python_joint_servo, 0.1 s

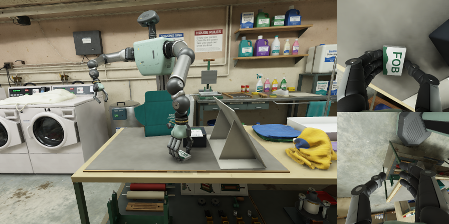R joints 101 91 -116 127 -64 4 -16, 367 -352 1001, 5 34 -94, -78 60 17, 30, tips 0 -24 145, 23 23 146, 0 23 147, -23 23 147. L joints 76 40 -121 36 -54 24 77, 597 524 848, 0 -1 -100, -94 34 -1, 52, tips 0 36 145, 23 -31 147, 0 -33 147, -23 -34 147. Torso joints 859. Base. Camera 1216 870 1222, -81 -54 -24, -55 84 -4
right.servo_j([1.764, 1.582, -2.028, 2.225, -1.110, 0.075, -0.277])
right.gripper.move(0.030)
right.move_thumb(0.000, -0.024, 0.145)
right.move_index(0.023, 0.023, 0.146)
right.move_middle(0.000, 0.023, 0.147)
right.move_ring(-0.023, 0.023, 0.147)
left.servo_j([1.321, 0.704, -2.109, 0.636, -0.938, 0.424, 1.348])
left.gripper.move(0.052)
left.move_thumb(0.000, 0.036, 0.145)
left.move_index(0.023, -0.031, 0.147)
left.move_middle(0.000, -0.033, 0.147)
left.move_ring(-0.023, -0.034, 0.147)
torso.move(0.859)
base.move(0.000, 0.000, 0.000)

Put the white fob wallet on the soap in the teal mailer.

right.servo_j([1.764, 1.581, -2.028, 2.225, -1.111, 0.075, -0.276])
right.move_thumb(0.000, -0.025, 0.145)
left.servo_j([1.317, 0.700, -2.112, 0.628, -0.937, 0.429, 1.347])
left.gripper.move(0.033)
left.move_thumb(0.000, 0.032, 0.145)
left.move_index(0.023, -0.026, 0.147)
left.move_middle(0.000, -0.028, 0.147)
left.move_ring(-0.023, -0.029, 0.147)
